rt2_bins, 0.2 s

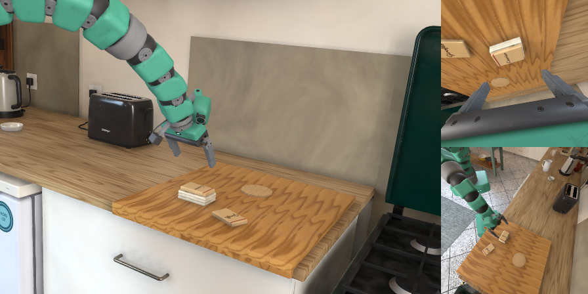R 674 183 1064, 39 37 -84, -67 74 2, 110. Camera 438 -931 1387, 26 93 -25, 97 -24 9

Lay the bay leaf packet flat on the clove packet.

0 134 128 113 130 124 134 0
